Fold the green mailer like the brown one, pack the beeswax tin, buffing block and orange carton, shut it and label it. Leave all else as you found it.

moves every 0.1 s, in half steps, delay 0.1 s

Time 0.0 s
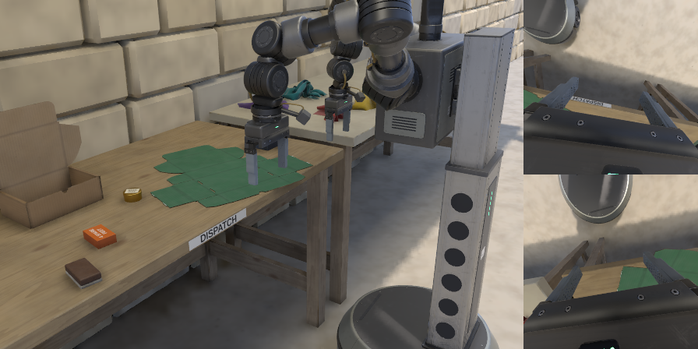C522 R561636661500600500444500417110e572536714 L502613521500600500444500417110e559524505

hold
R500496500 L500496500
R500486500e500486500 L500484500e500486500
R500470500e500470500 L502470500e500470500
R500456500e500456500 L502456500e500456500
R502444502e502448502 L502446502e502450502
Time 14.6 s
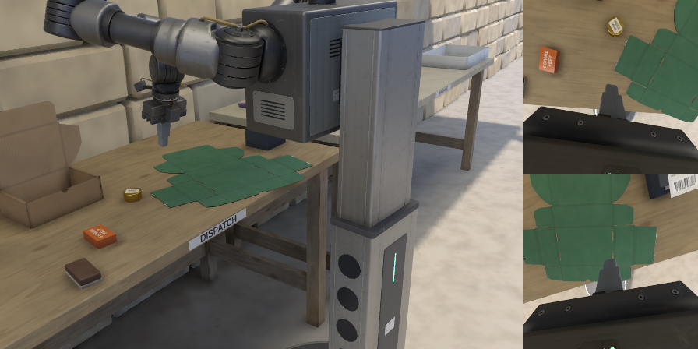C522 R505613657483597517571500570000e546512686 L432613585483597517571500570000e398524542

B500500457
L500500498 B500500463
B500500469
R498500498 B500500475
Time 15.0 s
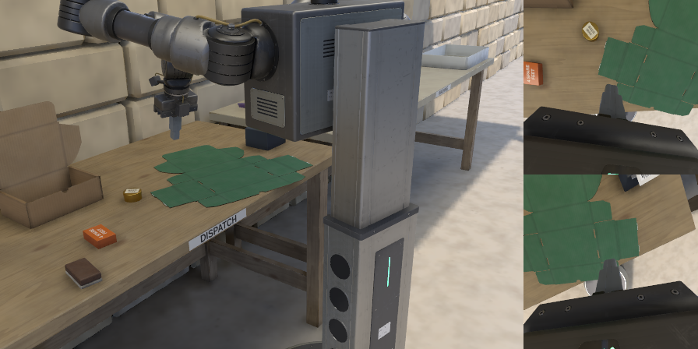C522 R517613661485597519578500562000e559512686 L437613597485597519578500562000e398524556

L500500498 B500500481
B500500487
L497500496
hold
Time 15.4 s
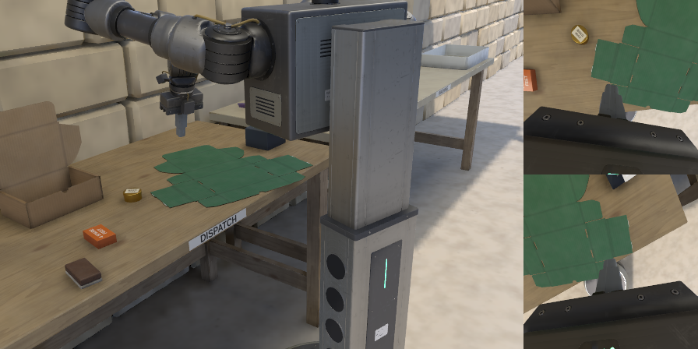C522 R523613662486597520581500558000e567512684 L440613602486597520581500558000e399524565

hold
hold
hold
hold
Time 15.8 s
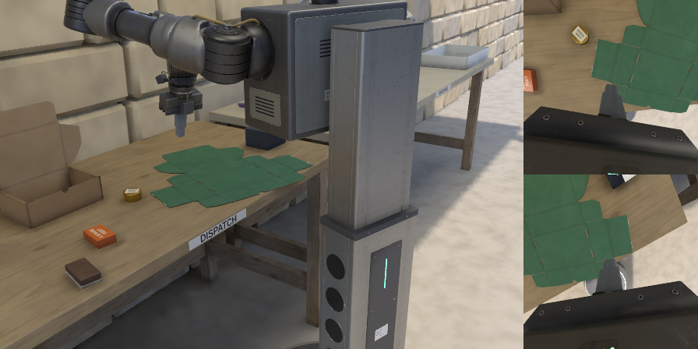C522 R523613662486597520581500558000e567512684 L439613601486597520581500558000e399524564

R494516511498500498500 L492516512498500498500e498508500
R485536525495498497500 L483536526495502497500e494522499
R470564547491498494500 L468564545491504494500e493550504
R461584561488496492500 L459584559488504492500e494568509
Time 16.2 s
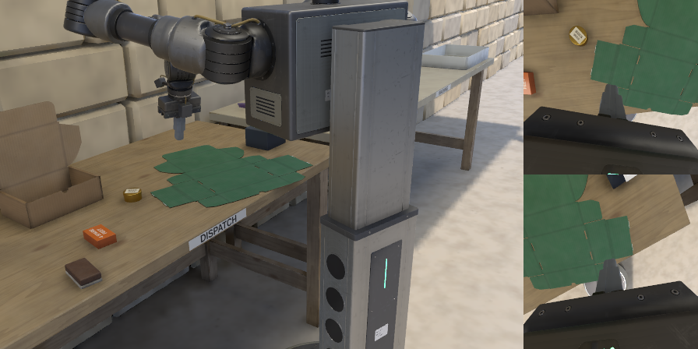C522 R521618665487598517581500559000e568515686 L437618605488598518582500558000e398526564

R457596570488496490500 L450596569488504492500
R457600570488496490500 L450598569488504492500
R457598570488496490500 L450598569486506492500
R457598570488496492500e463592499 L452598568488506492500
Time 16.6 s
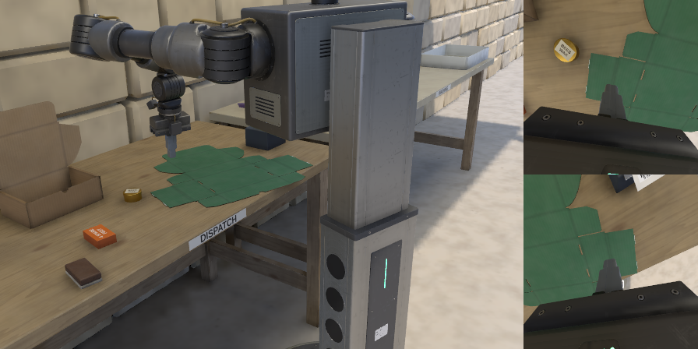C522 R511640680495600507579499561000e562535689 L426639620495600507584501555000e400544570

R456596568488496492500 L452596568488504492500
R460596565488498492500 L454594566488504492500
R467582549493498493500 L466580554493504493500e553550561
R478568531495498497500 L478568535495502497500e545546544
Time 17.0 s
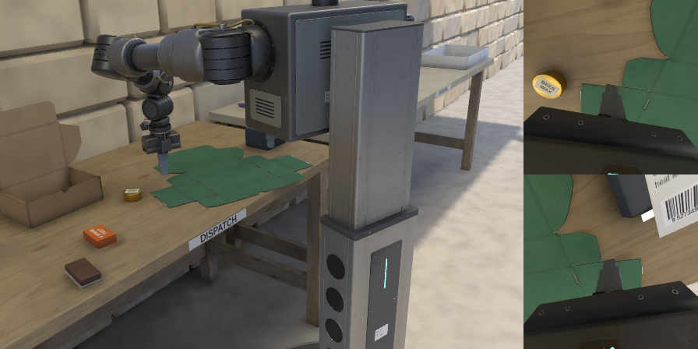C522 R504657692501600499578500562000e554548687 L418656631500600499585500552000e406554579

R489544514 L491544516e527536525
R497528505 L499528504500500500500e514524509
L500510502
hold
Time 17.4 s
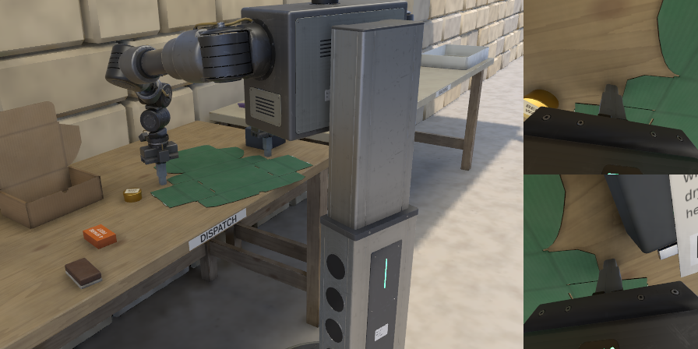C522 R502665695501600498578500563000e548557683 L416665634501600498585500552000e413561585

hold
R486506491 L514504511
R476504482 L526504519
R474504481 L526504519
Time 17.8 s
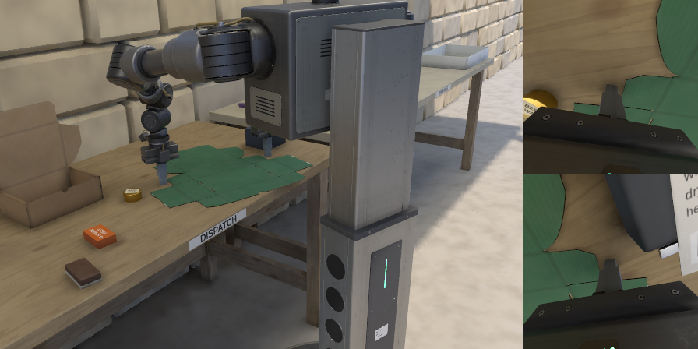C522 R501665694502600499578500563000e547557683 L417665635501600498585500552000e413561585

L514502509
hold
hold
R493498495505500507500 L507498505507502503500
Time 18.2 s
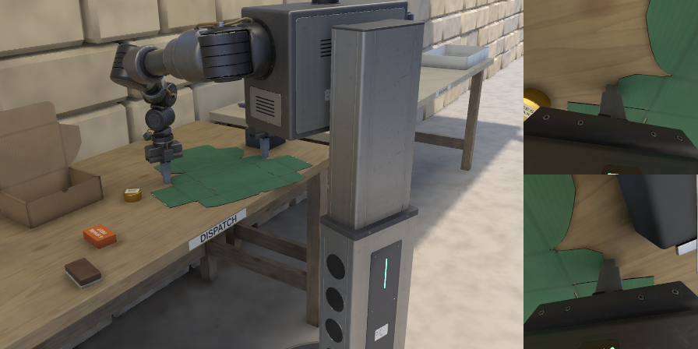C522 R499664693502600499578499563000e545557682 L419665637500600498585501552000e415561587

R493492495513500512500 L507490505516502507500
R491482494522502518500 L507480505525498513500
R490470492527506523500 L511470506532492516500
R485460485527512525500 L518462509532486518500
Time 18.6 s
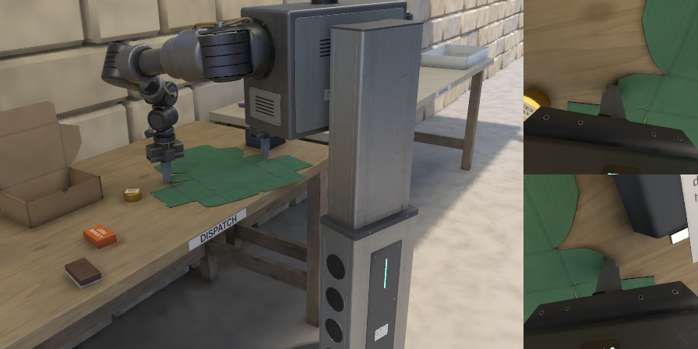C522 R499663693495599510579498562000e550555685 L419663637493599508585502553000e411560583

R480456481523516522500 L525458513529484515500
R471458479513512514500 L528458519518490509500
R467462478 L533462522
R462468475496498501500 L536468528499502494500
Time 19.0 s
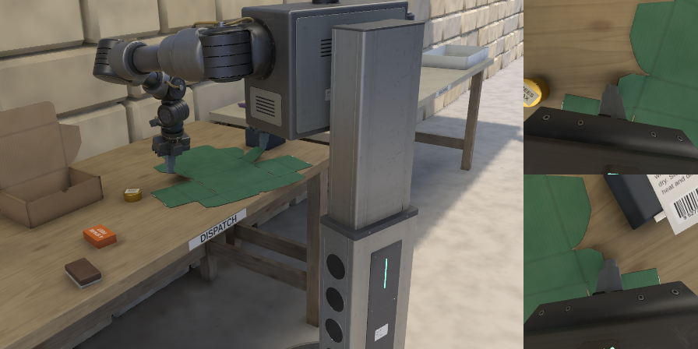C522 R497654691486596525584498554000e554551687 L422654638481596522580502561000e406557579

R458474474489494498500 L540476529494504489500
R455482470485494495500 L543484532489506488500
R456488472486496492500 L541488533488504490500
R455496470485496495500 L545494532489502488500
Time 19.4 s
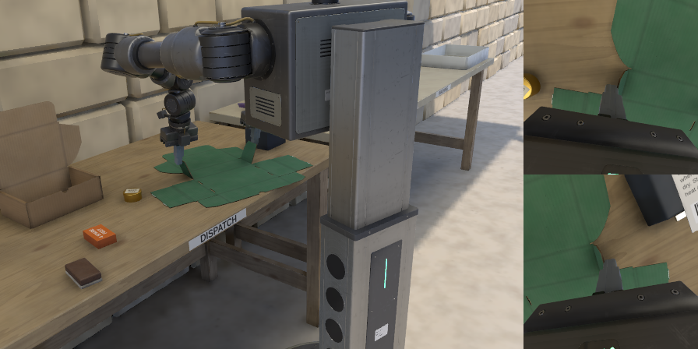C522 R489649686488598518582500557000e548548684 L430649644487598517581500558000e410553584

R455508466484498499500 L547508530493502485500
R455524466487500505500 L545526530499502486500
R457538470490500510500 L543538530506500487500
R465550476491500514500e495540493 L536548526509500486500e508538500
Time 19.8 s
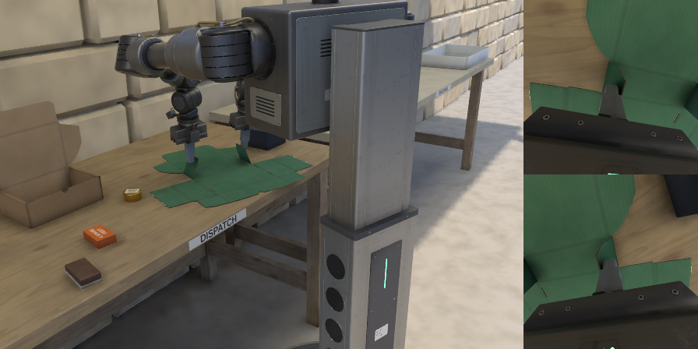C522 R479653678486599507581507558000e540552680 L440653651498599515582493557000e418557591

R472554481491500514500 L526552519511500486500e500540492
R483548487492500512500 L516548511510500488500
R493536493495500507500 L507536505
R498520498 L502520502504500497500
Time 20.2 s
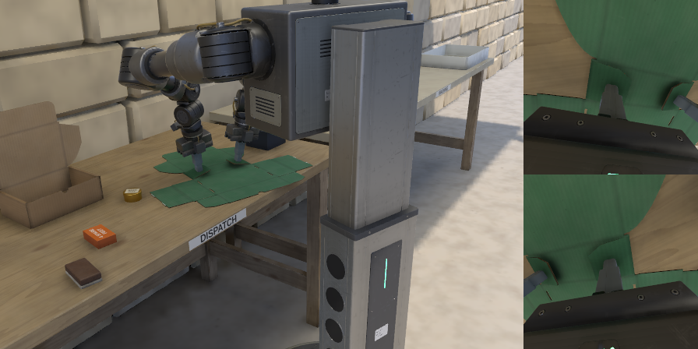C522 R475662676479598502581516557000e540558679 L444662654506598521581484557000e419563590

R500510500498500502500
hold
hold
hold
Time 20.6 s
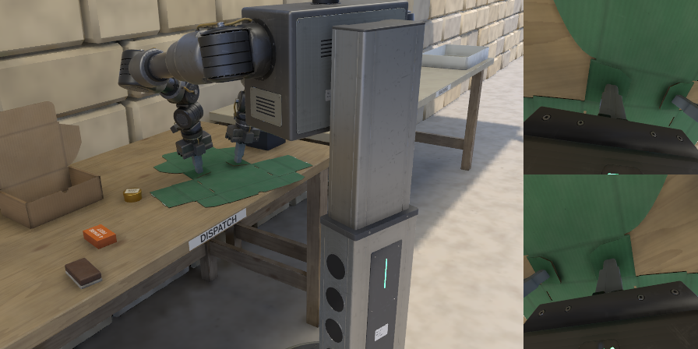C522 R475662676477597501580518557000e541560680 L444662654506597522581482556000e418565590

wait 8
R500492500 L500492500
R500470500 L500470500
R500432500 L500432500
R507408495502500498500 L502408491498500502500
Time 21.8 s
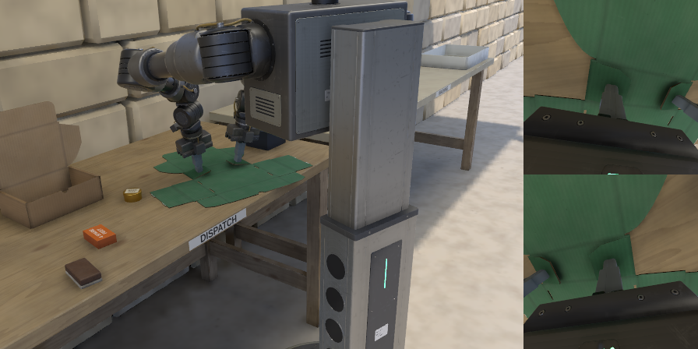C522 R475660676478597501581518557000e542558680 L444660654506597521581482557000e417563589

R527414480505500493500 L508414470495500507500
R551438468508500488500 L512438445492500510500
R575474455511500484500e505462505 L514474416489500514500
R593500445513502481500e500480502 L514498395485500517500
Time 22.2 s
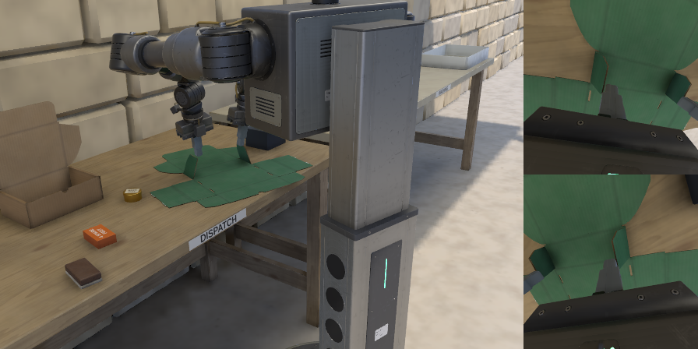C522 R480644672481598504581513557000e545547683 L445644648502598519581487557000e414552588

R603520443507502482500e509500504 L514520383486498513500
R606530449500504488500e527516511 L508528384489496506500
R607538455496504491500 L504538385490496500500
R606542457495504493500 L502542385489496496500e467526456
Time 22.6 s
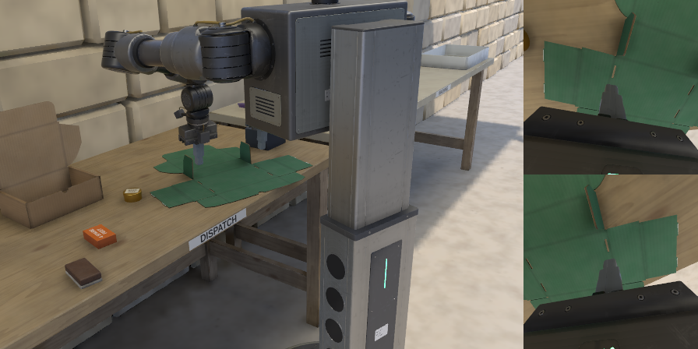C522 R499647662492599509583501556000e547545684 L447646626494599511581499559000e410552584

R608546458493506493500 L500544384491494494500e468532449
R604544459491506494500 L500542388493494493500e467532445
R595542463493504495500 L501542400493496495500
R581540468495504497500 L500540416495496497500
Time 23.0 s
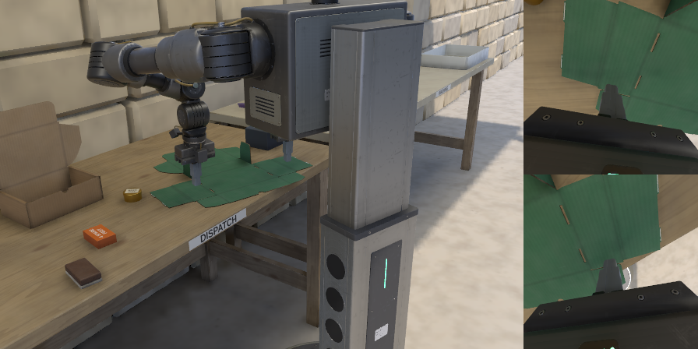C522 R521655653497600505585500553000e558553688 L448655603496600505579500561000e403558574

R559540476 L499540441495498497500
R534536487498502498500 L499536464
R517528495 L500528482
R510520498 L500520490
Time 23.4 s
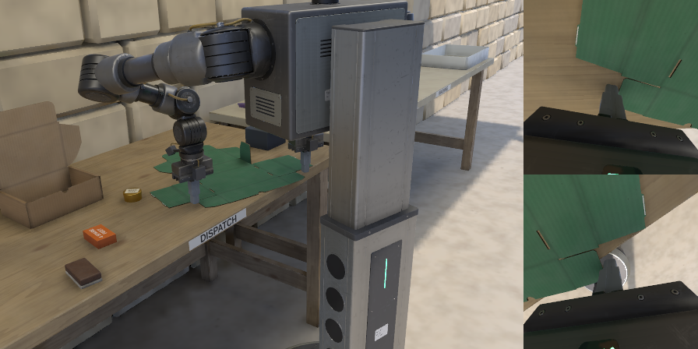C522 R533663648498600503586500551000e565561689 L448663590499600502578500563000e400565566

R504510499
hold
hold
R498500498
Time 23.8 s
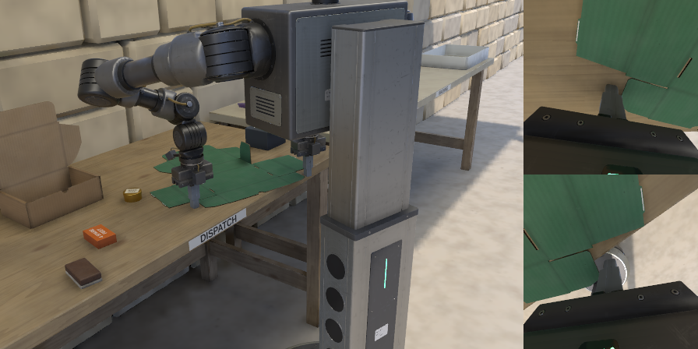C522 R535666648498600502586500551000e566563688 L448665589498600502578500563000e400567565

hold
R493500493 L507504503
R481500485 L520504510
R476500482 L527504515
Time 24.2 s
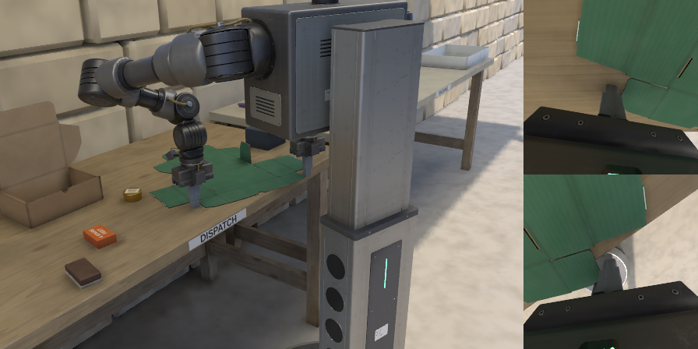C522 R533666647499600502586500551000e564564688 L448665590498600502578500563000e400567566

L521504512
L514504509
R498500500
R498498500496500499500 L512500508499500494500
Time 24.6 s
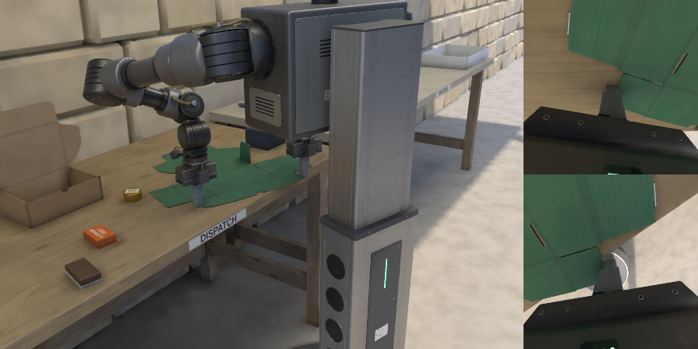C522 R531666645499600503586499551000e561564687 L450664591497600501578501562000e402567569

R498494498487500494500 L512494508492498489500
R495486497478498490500 L510486508484500483500
R491476496471494485500 L510476508477504478500
R486468492468490482500 L512468510473510477500
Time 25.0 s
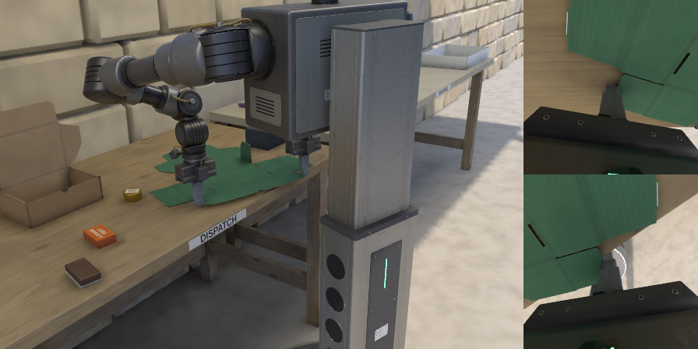C522 R532664646505600493585499552000e563562688 L451663591504600493579501562000e402566569

R480460490470486483500e471464498 L517462515473516477500
R475456485477486488500 L525458522482514481500
R474456483 L526458519490508490500
R473460479498498500500 L528462519500502498500
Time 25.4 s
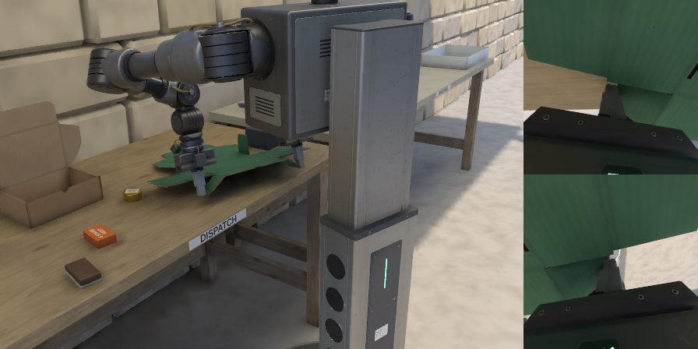C522 R528657644517596477580499560000e559556688 L453656593515596476584500555000e403561574

R471466477505502505500 L533466522507498505500
R467472476512504510500 L535472524514496509500
R462478473519506515500 L540480527521494512500e520486529
R458488472522504518500 L542492528525496513500e525490534
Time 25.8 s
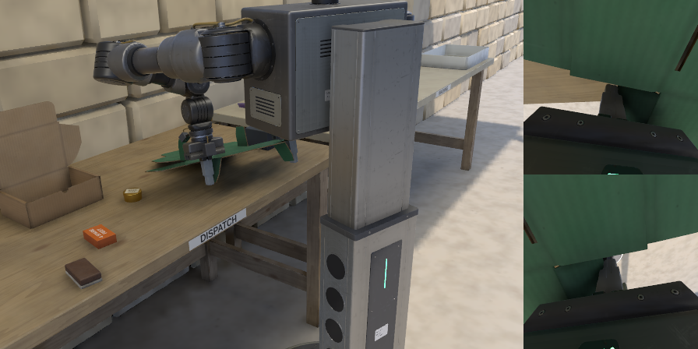C522 R522650639513598483581500558000e554551686 L460650598512598482583501556000e406558578

R455504468521502522500 L543506530529498511500
R455518468517502523500 L545520532528498507500
R448530463511502526500 L554530536529498500500
R437540457507502525500 L563538543526498497500
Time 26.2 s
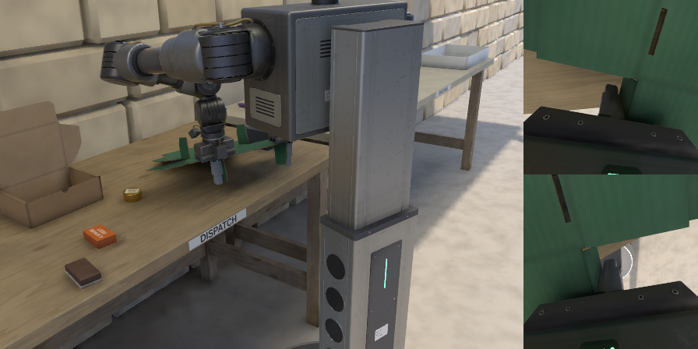C522 R516653635494600496582507557000e549555684 L466653602506600504582493557000e409561581

R500496502500500498510 L498496500498500500500
R505500503503500493505
hold
hold
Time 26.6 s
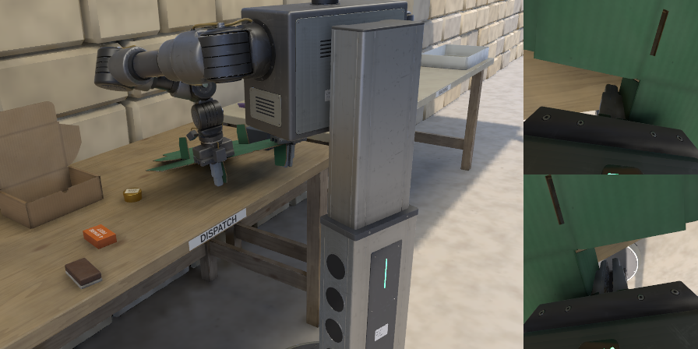C522 R517652635493600494582510556005e552555686 L465652602508600505581490558000e407561578

L500502500
hold
hold
R500512498504498499500 L502512500501500504500
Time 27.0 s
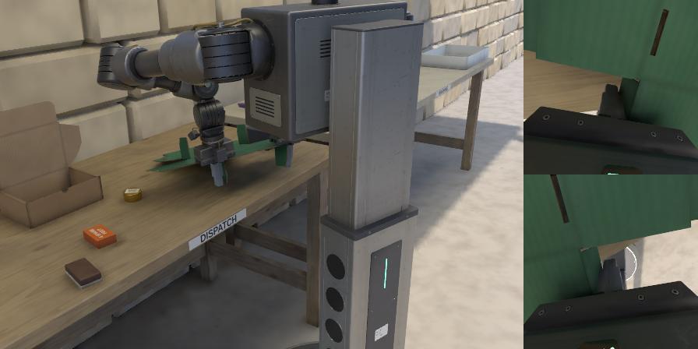C522 R517652636494600495582508556000e550555685 L465653602507600503582493557000e408561580

R500526498506498501500 L504526499503500506500
R501542496509500502500 L504542497505500507500
R502548498511500504500 L502546500508500509500
R500544498511500504500 L502542500508502509500
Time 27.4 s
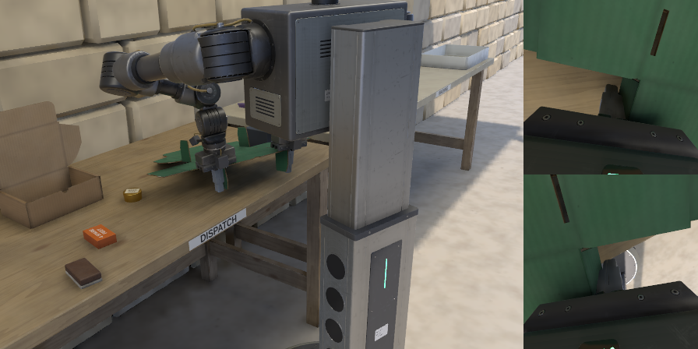C522 R517658635492600499582507557000e549559684 L465658601504600507582493557000e409565580

R500532500509498502500 L500532498505502507500
R507518503 L495518495501500504500
R514506511504500497500 L484508489498498502500
R529502523503500493500 L469502478494496503500
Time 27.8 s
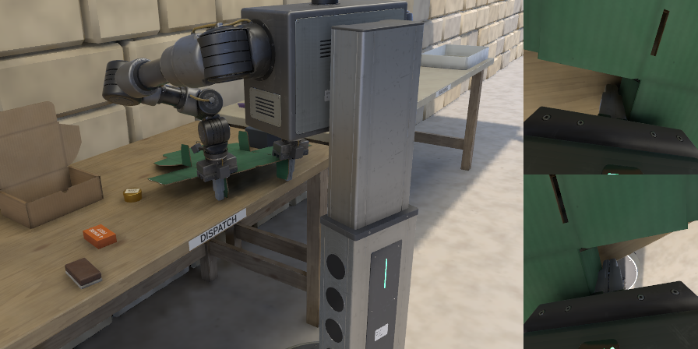C522 R518664636491600503582506558000e549565683 L464664600501600510582494557000e410570579

R539498531502500491500 L457500470493496504500
R546498536502500491500 L450500465493496504500
R546496536502500491500 L448500465493494504500
R539480533503500493500e527470515 L449500467493494504500
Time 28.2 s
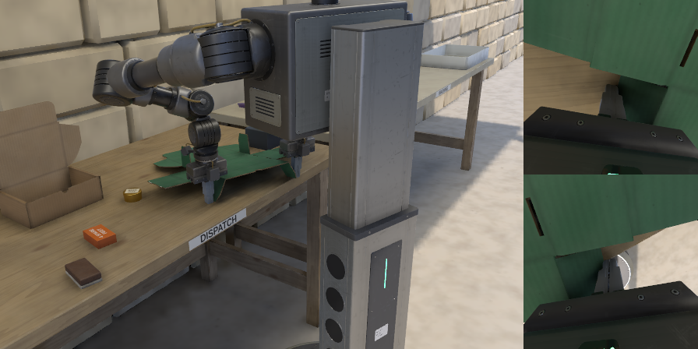C522 R527663643496600505582500558000e556563686 L455664594498600505580499560000e404569572

R528458527503500493500e515454513 L451498469493496504500
R511428516e500430510 L460498473494496503500
R494408503e487414507 L474500481
R469406486 L488500490498498500500
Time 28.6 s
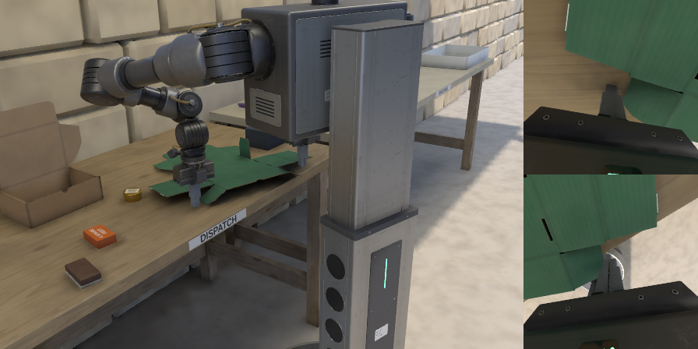C522 R530653646499600506582498558000e558555687 L447664589496600501578502562000e401567567

R445422470
R424450454
R407472443
R402492436
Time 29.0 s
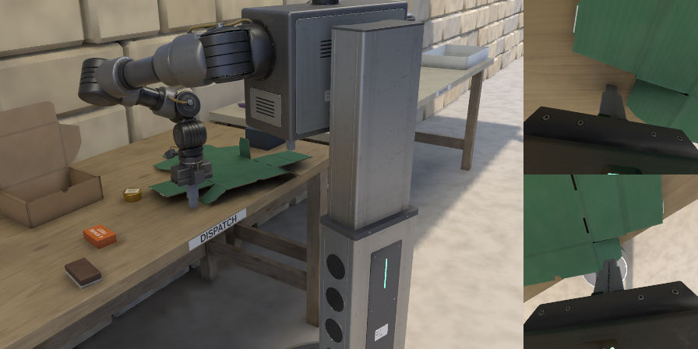C522 R518639640499600506582497558000e546541684 L446664588496600501578503563000e400567566

R404502437e405502439
R425508450e426506447
R448506465e452506463 L500500500
R476504482e478502484
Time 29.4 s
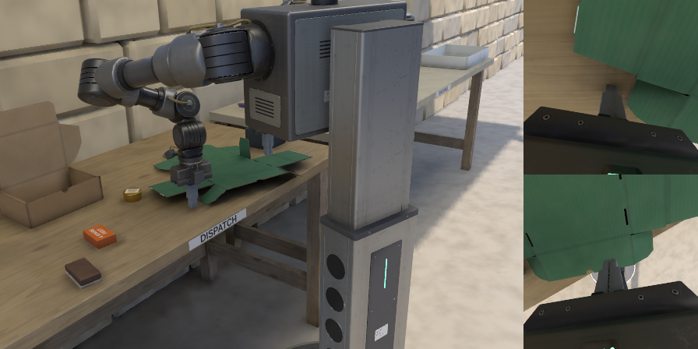C522 R500640628500600506582497558000e525541670 L446664588496600501578503562000e400567566

hold
R500500500
hold
hold
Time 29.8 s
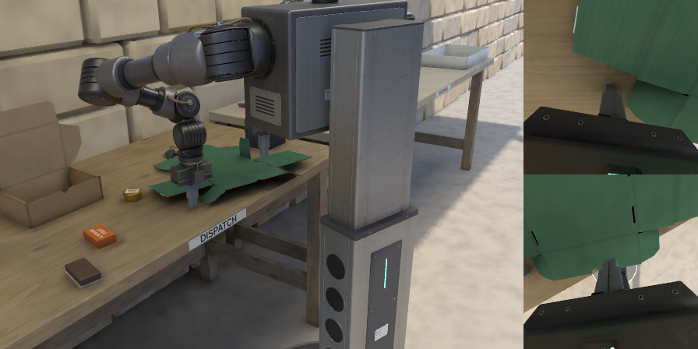C522 R499640627499600506582497558000e524541669 L446664588496600500578503562000e400566565

R500518500498500500500
R500538502496502499500
R500562502492502500500
R499576504492502500500
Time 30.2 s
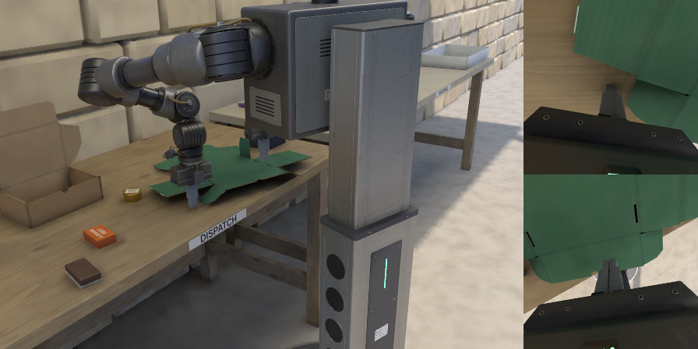C522 R499645627500600504582498557000e525544670 L446664588496600501578503562000e400566565

R500574502494502499500
R500562502
R500552498498500500500 L500502502
R500546500 L499506506502502498500
